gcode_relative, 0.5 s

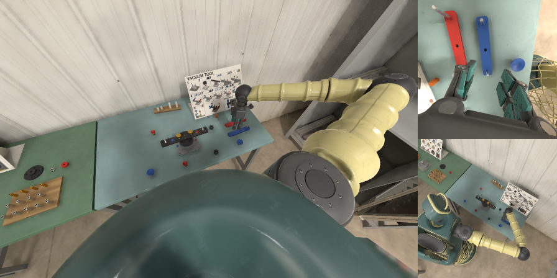R 496 -495 115, 0 1 -100, -85 53 1, 53. Base. Head -33 57. Camera 110 -39 803, 46 -30 -84, -54 -84 0

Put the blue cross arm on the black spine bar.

G91 G1 X-5.2 Y-40.1 Z-37.3 A-0.2 B0.0 C19.8 S54.0
